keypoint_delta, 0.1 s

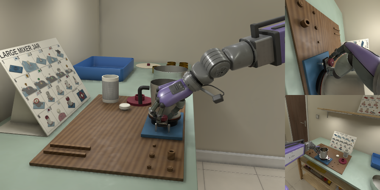R 74 331 839, -18 86 48, -93 2 -38, 30, tips 13 24 122, 24 68 123, 6 69 122, -8 28 66, -17 31 57. Base. Camera 406, 1 30 95, 100 -2 0

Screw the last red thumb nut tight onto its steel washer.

R515499509470501499469499468t501498500i499508499m500503500r499502507l499500508 B500500500
